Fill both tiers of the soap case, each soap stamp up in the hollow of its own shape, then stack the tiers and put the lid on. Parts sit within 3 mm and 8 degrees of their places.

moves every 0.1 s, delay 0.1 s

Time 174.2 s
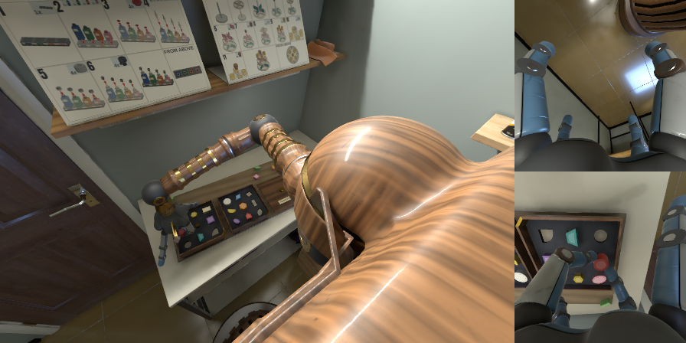C547 R419691337499600501404499529028t500478679i638500665m500526679r362500665e507595388 L385648128500600500568500573196t500610679i610500679m500390679r390500679e345594221 E453547

R507510491499501499500
R503512497
R502512499
R502510499
R501507500
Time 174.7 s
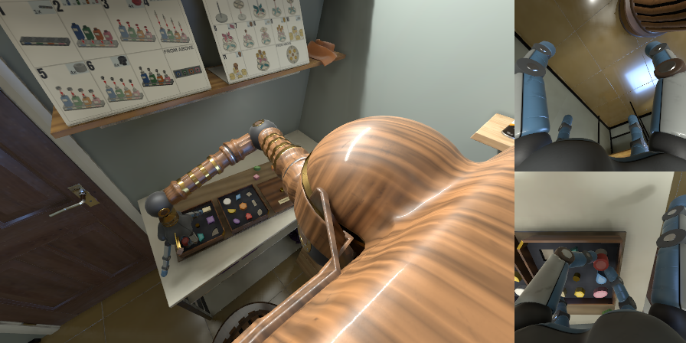C547 R423697332500600500405500531028t500478679i638500665m500526679r362500665e507600387 L385648128500600500568500573196t500610679i610500679m500390679r390500679e345594221 E453547

R501504501
hold
hold
Rm500498499
hold
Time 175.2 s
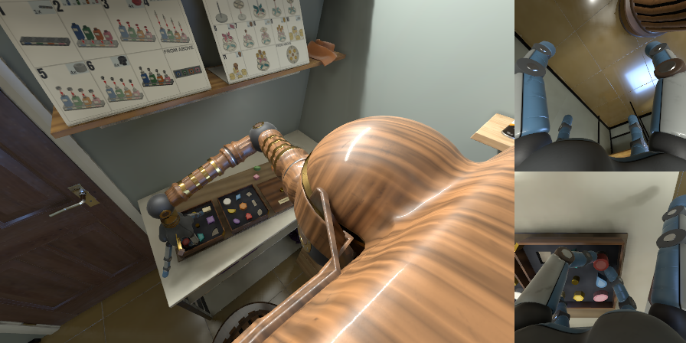C547 R423699332500600500405500531028t500478679i638500665m500526679r362500665e507601386 L385648128500600500568500573196t500610679i610500679m500390679r390500679e345594221 E453547

hold
R502502499
R502504499
R501505499
R501504500
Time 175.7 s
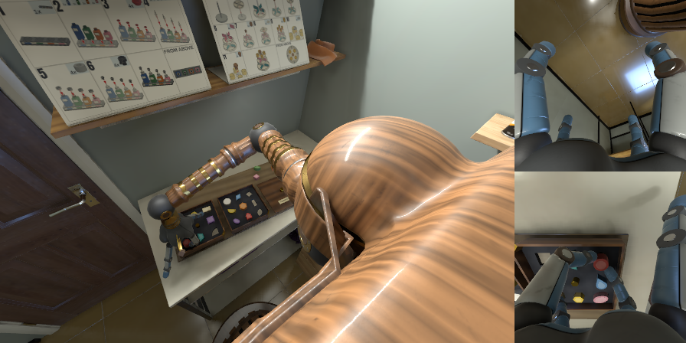C547 R423701332500600500405500530028t500478679i638500665m500525678r362500665e507602386 L385648128500600500568500573196t500610679i610500679m500390679r390500679e345594221 E453547

R502504500
R502504500
hold
R501500500
hold
hold
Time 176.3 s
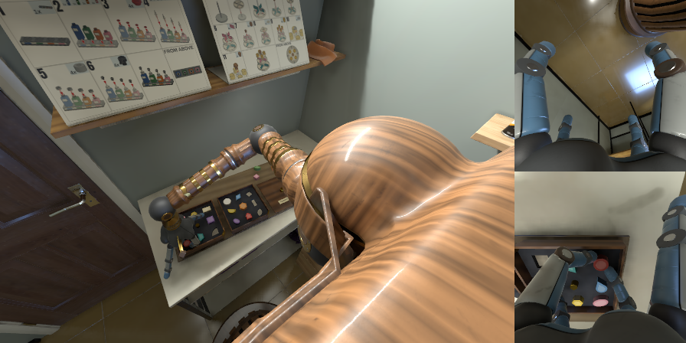C547 R423702332500600500405500530028t500478679i638500665m500525678r362500665e507603386 L385648128500600500568500573196t500610679i610500679m500390679r390500679e345594221 E453547

R501500500500499501500i503500498m500499500r497500498
Rt500501500i501500500m500499500r499500500
R502499500t500499500m500501500
R502496500t500498500i499500501m500502500
R501486500t500497500m500503500
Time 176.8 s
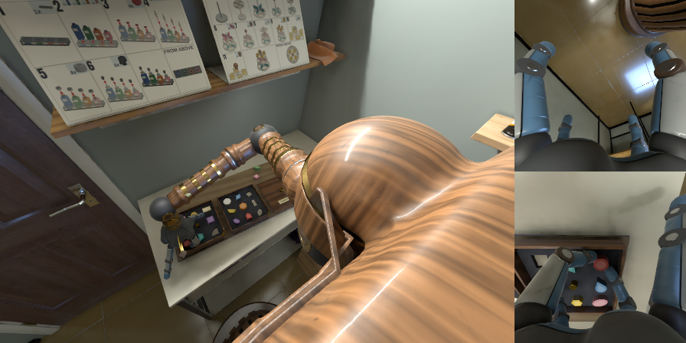C547 R423702331500600500404500530029t500477679i638500664m500526679r362500665e507603386 L385648128500600500568500573196t500610679i610500679m500390679r390500679e345594221 E453547

R501477501t500494500i502500499m500504500r498500499e498486504
R499481504i505500496r495500496
R496489508t500496500i506500495m500501500r493500494
R490493517500501499500i506500495r494500495
R483495528r496500497
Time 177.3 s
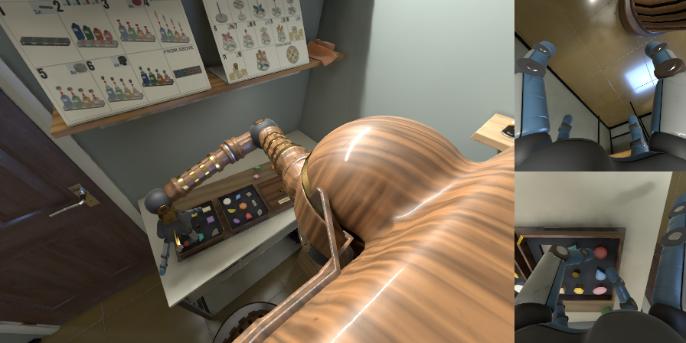C547 R420694336500600500405500530040t500470679i643500660m500530679r357500660e507597387 L385648128500600500568500573196t500610679i610500679m500390679r390500679e345594221 E453547

R477498537500502500500i502500498e493493500
R473499543500503501500i502500498r498500498e490494499
R471499546e488496498
R472499547501502501500i503500497r498500498e485496497
R471498546501503501500r497500497
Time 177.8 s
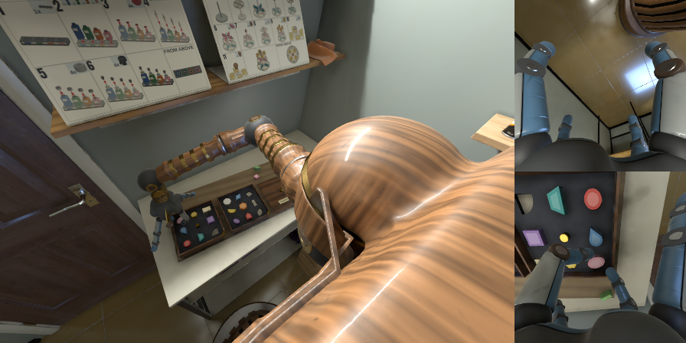C547 R406693357500600500406500533040t500470679i643500660m500530679r356500660e503595387 L385648128500600500568500573196t500610679i610500679m500390679r390500679e345594221 E453547

R471499546501503501500
R471499546501502501500i504500496e475501491
R472500545501502501500e474499490
R476501539501502501500e475501489
R482504530501502501500e477504489
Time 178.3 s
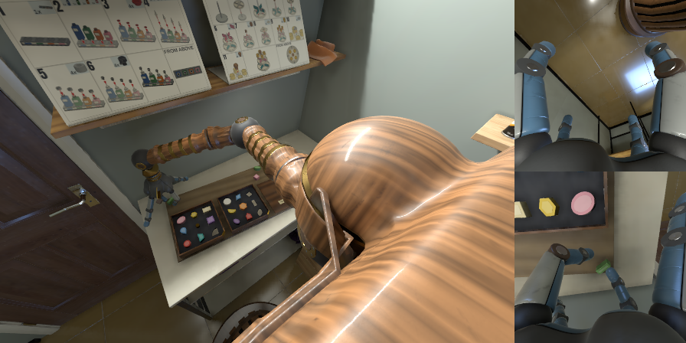C547 R390693382501600499407501538040t500470679i643500660m500530679r357500660e492594383 L385648128500600500568500573196t500610679i610500679m500390679r390500679e345594221 E453547

R488507520e483504491
R495509511e488506493
R499507505
R501505501
hold
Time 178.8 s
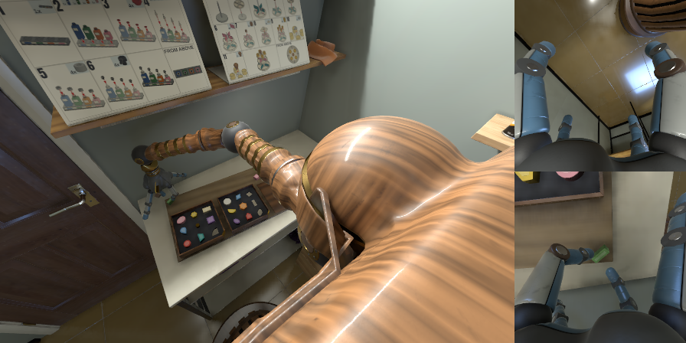C547 R384697391500600500408500539040t500470679i643500660m500530679r357500660e485596379 L385648128500600500568500573196t500610679i610500679m500390679r390500679e345594221 E453547

hold
hold
R501502499500501500500t500505500i503500497m500495500r497500498
R501505499
R502511500t500505500m500495500
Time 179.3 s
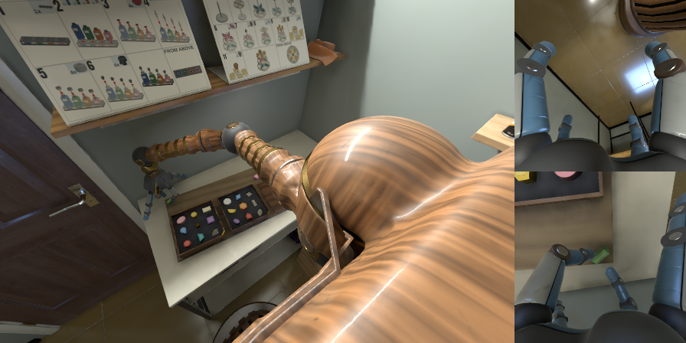C547 R384699390500600500408500540035t500473679i643500660m500527679r355500659e484597379 L385648128500600500568500573196t500610679i610500679m500390679r390500679e345594221 E453547

R502516500t500505500i503500497m500495500
R502513500t500505500m500495500
R501506500t500505500m500495500
R501502500t500505500m500495500
Rt500505500m500495500
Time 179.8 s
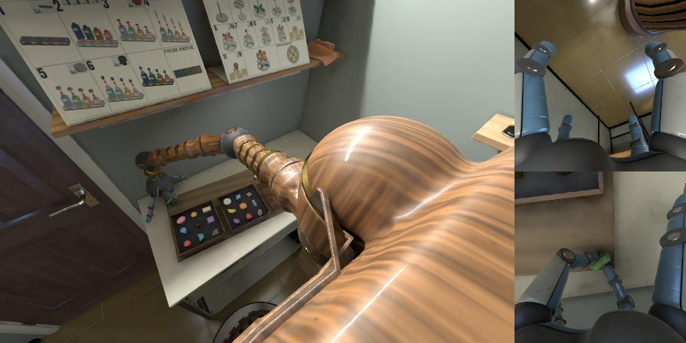C547 R384705390500600500408500540020t500481679i642500661m500520679r354500657e483600377 L385648128500600500568500573196t500610679i610500679m500390679r390500679e345594221 E453547

R502499500t500505500m500494500
Rm500494500
Rt500501499m500498498r501500501
Ri503500497r502500502
Ri502500498r503500503
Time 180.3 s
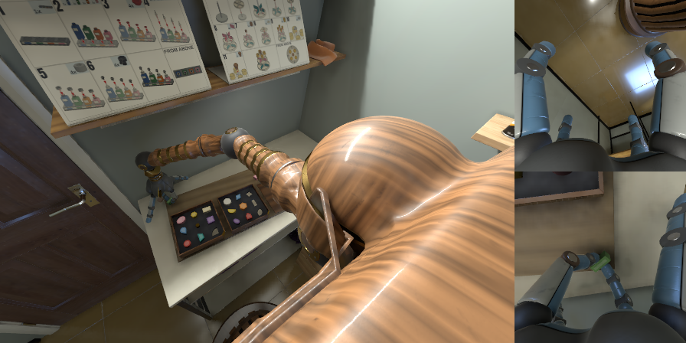C547 R384705390500600500408500540013t500484680i642500661m500517680r355500658e483601377 L385648128500600500568500573196t500610679i610500679m500390679r390500679e345594221 E453547

Rm500499499r503500503
R501498499
R502492500r501500500
R502484500
R502476500e499487504
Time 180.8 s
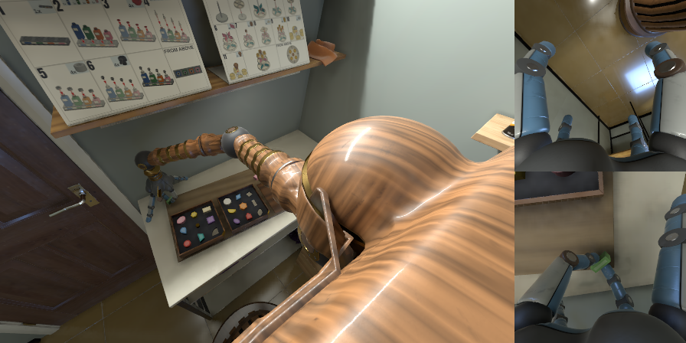C547 R385703390500600500408500540014t500484679i640500663m500517679r358500661e484600377 L385648128500600500568500573196t500610679i610500679m500390679r390500679e345594221 E453547

R502473499r500500501e500484505
R506478500500499500500
R513486500500497500500
R526490500500494500500
R540493499499491500500r500500499
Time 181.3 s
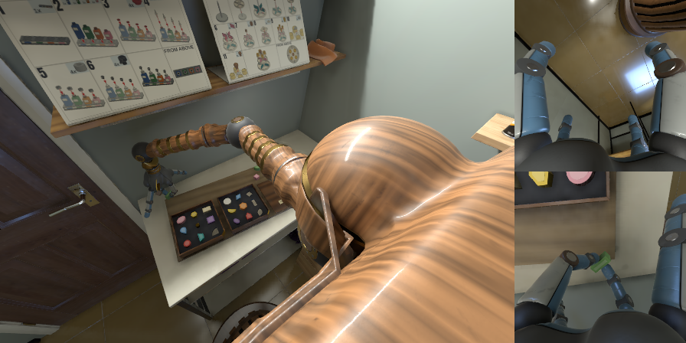C547 R388692390499600501407499536014t500484679i640500663m500517679r358500661e489593382 L385648128500600500568500573196t500610679i610500679m500390679r390500679e345594221 E453547

R554496500499488500500e547496517
R563497499499486499500e554494516
R567498499499486499500e557495513
R567500499499486499500e558493510
R566500498499485499500
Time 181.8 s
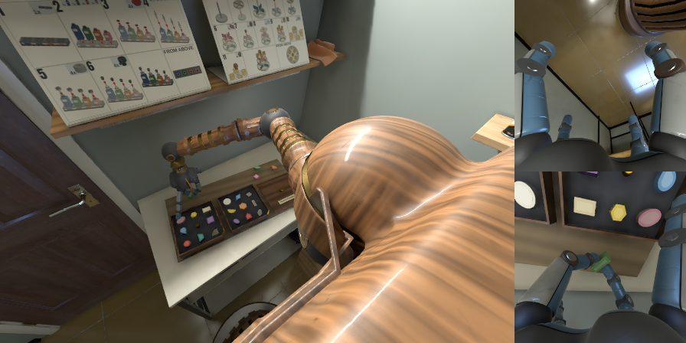C547 R420690390499600501401499513014t500484679i640500663m500517679r358500660e517590391 L385648128500600500568500573196t500610679i610500679m500390679r390500679e345594221 E453547

R566500498499485499500
R567500499499485499500e557491499
R567500499499485499500e556487496
R566500499499486499500e557488492
R566500499499486499500e555486489
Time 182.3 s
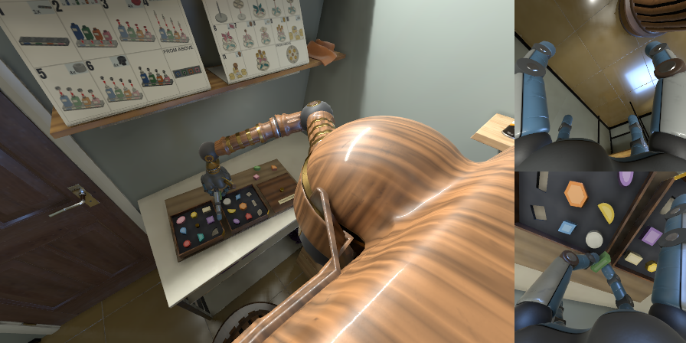C547 R456690389499600501401499483014t500484679i640500663m500517679r358500660e551584391 L385648128500600500568500573196t500610679i610500679m500390679r390500679e344594221 E453547

R566500499500485499500e554484486
R564501498500486499500e552484483
R555503498499488499500e543488483
R544505498499490499500e531491486
R529507499500494499500e519495491
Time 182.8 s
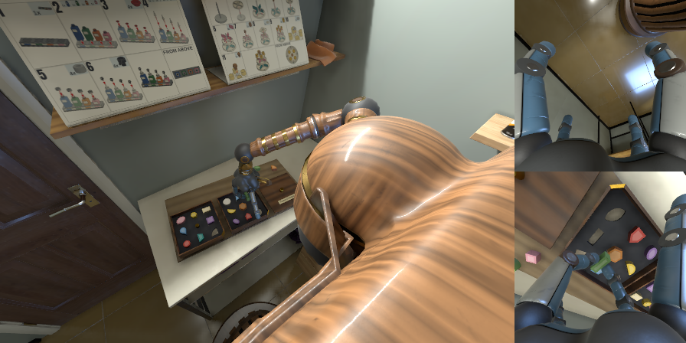C547 R489692388499600500409499458014t500484679i640500663m500517679r358500660e582577383 L385648128500600500568500573196t500610679i610500679m500390679r390500679e344594221 E453547

R516509500500497500500e509501495
R507512499
R502513499500500499500
R500511499
R500508499
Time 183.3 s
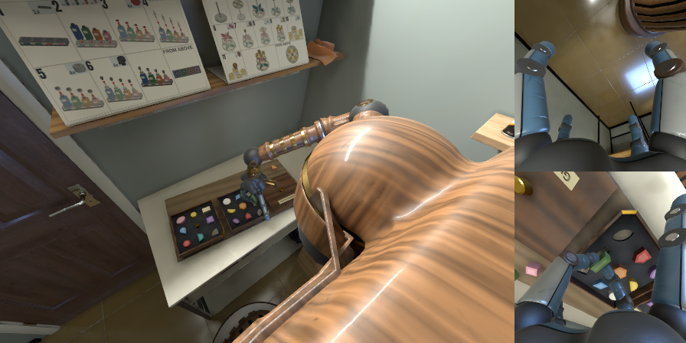C547 R496698388500600500411500454014t500484679i640500663m500517679r358500660e587578379 L385647128500600500568500573196t500610679i610500679m500390679r390500679e344594221 E453547

R500504499
R501501499
R501500499
hold
hold
hold
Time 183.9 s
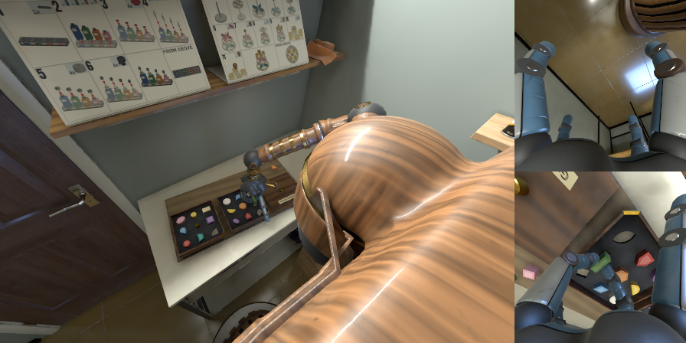C547 R496700388500600500411500454014t500484679i640500663m500517679r358500660e587579380 L385647128500600500568500573196t500610679i610500679m500390679r390500679e344594221 E453547

hold
R500499498
R499499498
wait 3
R501502499
R502504499
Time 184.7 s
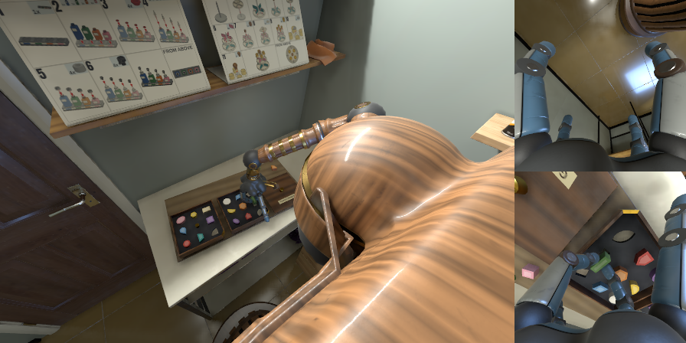C547 R495700388500600500411500454014t500484679i640500663m500517679r358500660e587580380 L385647128500600500568500573196t500610679i610500679m500390679r390500679e344594221 E453547

R501504499500499500500
R501504499
R501505499
R501504500
R501502500
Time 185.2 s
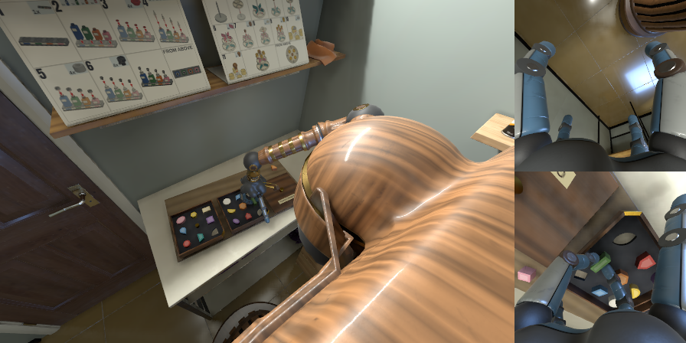C547 R495703388500600500412500453014t500484679i640500663m500517679r358500660e586582380 L385647128500600500568500573196t500610679i610500679m500390679r390500679e344594221 E453547

hold
hold
Ri503500498r500500501
R500499499500499500500i501500499m500499500r500500501
Rt500499500i499500500m500501500r501500500
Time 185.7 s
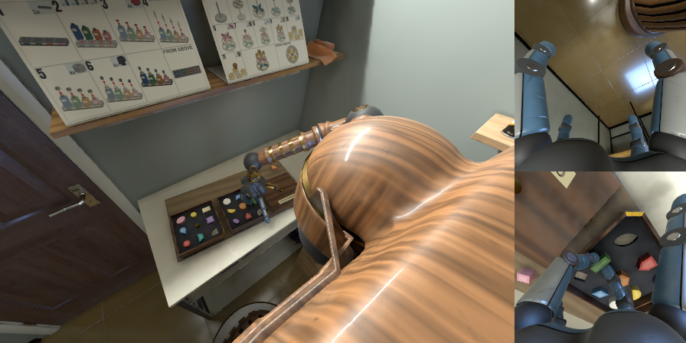C547 R496704388500600500412500453014t500484679i641500662m500517679r357500660e586582380 L385647128500600500568500573196t500610679i610500679m500390679r390500679e344594221 E453547

R500496499t500498500i499500501m500501500r500500499
R501486499t500498500m500502500r500500499
R501477500t500497500m500503500
R501478503500499501500t500492500i502500498m500508500r498500499
R501484508500497500500t500487500i504500497m500513500r497500498
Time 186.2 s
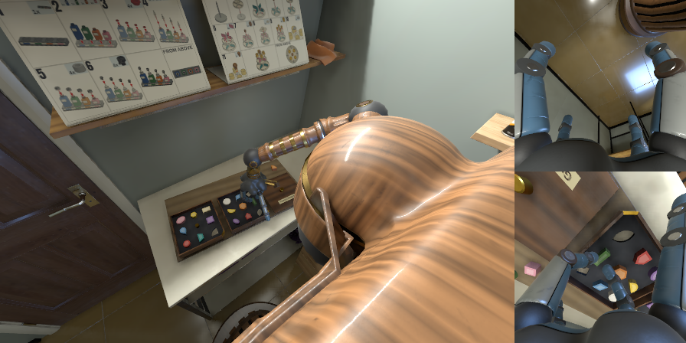C547 R495697388500600500412500452020t500480679i640500663m500520679r358500660e587578379 L385647128500600500568500573196t500610679i610500679m500390679r390500679e344594221 E453547

R501490520500494500500i505500496m500510500r497500498e493486505
R501495532500491500500e493490505
R503497543500488500500r499500499e491495505
R504499550500486500500i502500498e489497506
R504499553500486500500e487498507
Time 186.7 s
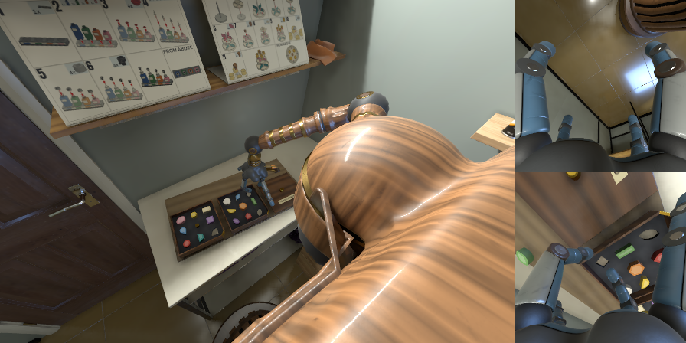C547 R497693405500600500421500438043t500469679i644500660m500531679r355500658e586572381 L385648128500600500568500573196t500610679i610500679m500390679r390500679e344594221 E453547

R503499552500486500500i503500497e486501507
R503500545501487500500e487504506
R502502535501490500500e488506505
R502506523501494500500
R501508512501496500500
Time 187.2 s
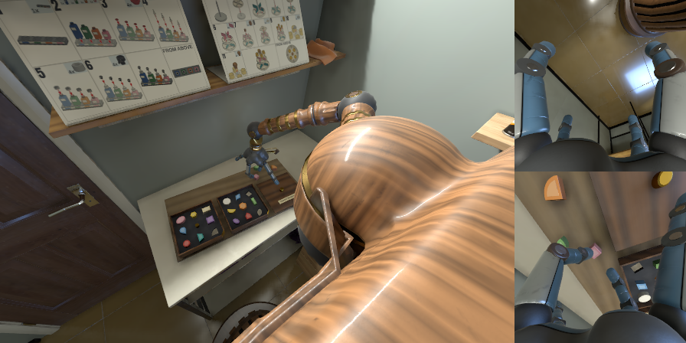C547 R498694430500600499438499422043t500468679i643500660m500531679r354500658e578573384 L385647128500600500568500573196t500610679i610500679m500390679r390500679e344594221 E453547

R501508504
R501505500
hold
hold
hold
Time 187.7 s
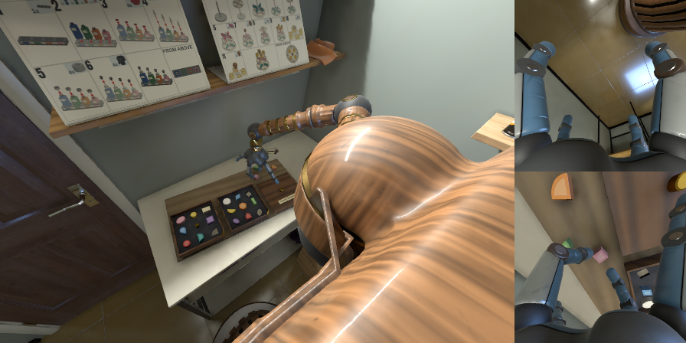C547 R498697432500600499440500420043t500468679i643500660m500531679r354500658e577576385 L385647128500600500568500573196t500610679i610500679m500390679r390500679e344594221 E453547

R500510499t500506500i503500497m500495500
R500519499
R501516499t500506500m500495500
R501509499t500506500i503500497m500495500
Rt500506500m500495500
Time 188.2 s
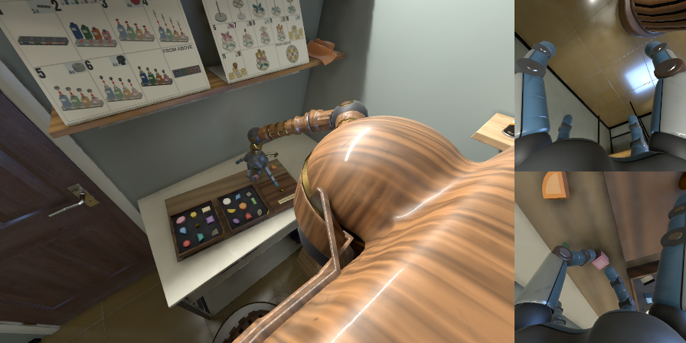C547 R498704432500600499440499420032t500475679i643500660m500526679r354500657e576581385 L385647128500600500568500573196t500610679i610500679m500390679r390500679e344594221 E453547

Rt500506500m500494500
Rt500506500m500494500
R500499499t500502499i503500497m500498499r501500501
Ri502500498m500498498r502500502
Rr503500503
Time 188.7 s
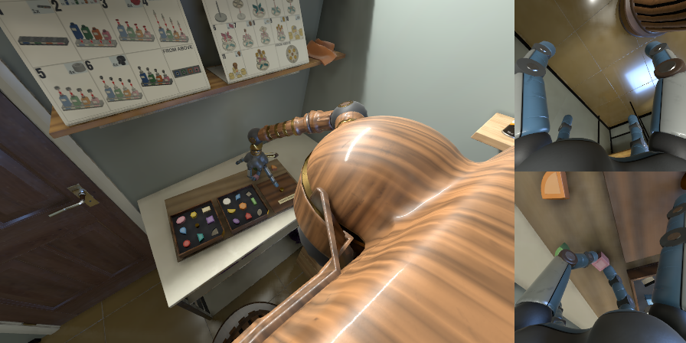C547 R498704432500600500440500420023t500480680i642500661m500523680r355500658e575581385 L385647128500600500568500573196t500610679i610500679m500390679r390500679e344594221 E453547

hold
hold
R500491499e499493501
R500483499e499488502
R500476499e503486500
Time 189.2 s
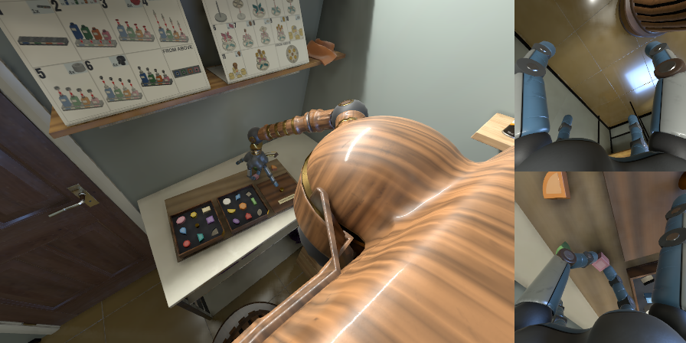C547 R498702432500600500440500420023t500480679i641500662m500523679r357500660e575580385 L385647128500600500568500573196t500610679i610500679m500390679r390500679e344594221 E453547

R500473497e505484499
R499475493e503485500
R495482484e502489500
R490490468500501500500t500501499i503500497r501500501e501492500
R485496453e501492500
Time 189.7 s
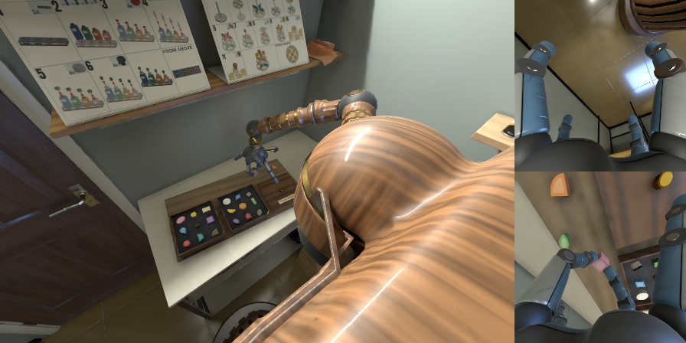C547 R496691427500600500440500420024t500480679i640500662m500523679r358500661e578572384 L385647128500600500568500573196t500610679i610500679m500390679r390500679e344594221 E453547

R483499447500501500500e498497501
R484500449e495502502
R488506463e495507502
R493513478e495511502
R498515491e494512502
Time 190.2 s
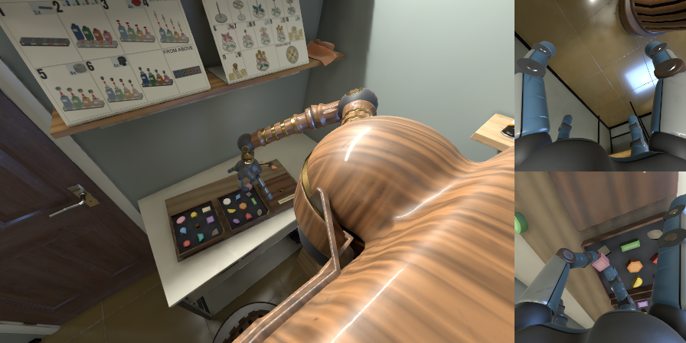C547 R489693404500600501438501421024t500480679i639500664m500523679r358500661e579571385 L385648128500600500568500573196t500610679i610500679m500390679r390500679e344594222 E453547

R500515497e494510502
R501511499
R501507499
R501504499
R500502499
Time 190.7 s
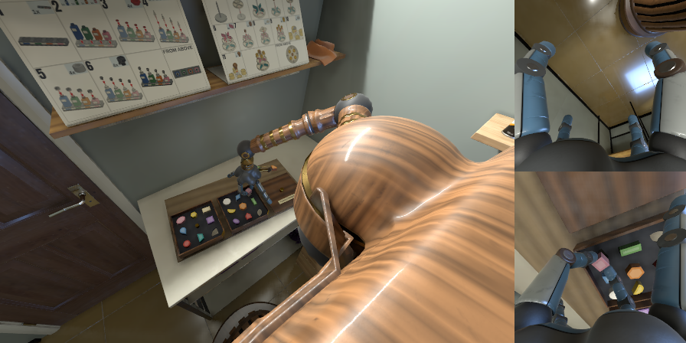C547 R488699402500600500439500421024t500479679i639500664m500523679r358500661e577575385 L385647128500600500568500573196t500610679i610500679m500390679r390500679e344594221 E453547

hold
hold
hold
R501501499500501500500
R502504499500502500500
R502505499
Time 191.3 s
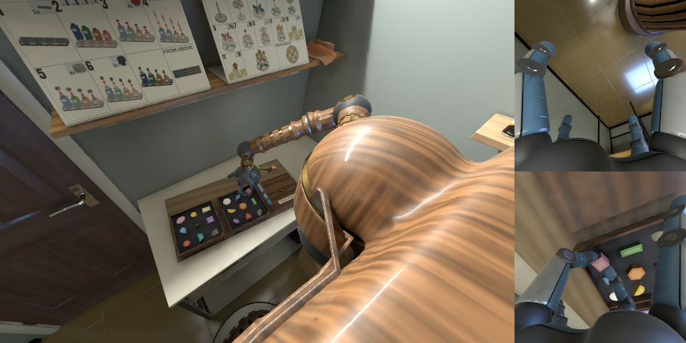C547 R488701402500600500437500422024t500479679i639500664m500523679r358500661e577577385 L385647128500600500568500573196t500610679i610500679m500390679r390500679e344594221 E453547

R501504500
R500504500
R500504499
hold
hold
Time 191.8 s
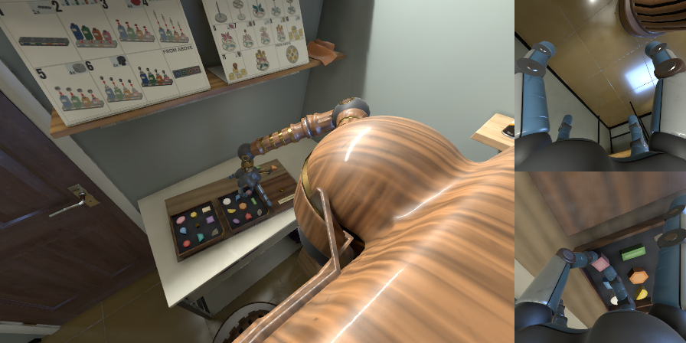C547 R488703402500600500437500422024t500479679i639500664m500523679r358500661e576578385 L385647128500600500568500573196t500610679i610500679m500390679r390500679e344594221 E453547

hold
R501500499t500501500i503500498m500499500
Rt500499500i501500500m500499500
R500498499500499500500m500501500
R500495499t500498500i499500501m500502500
R500486499t500498500m500503500
R501478500t500495500i501500499m500504500r499500499
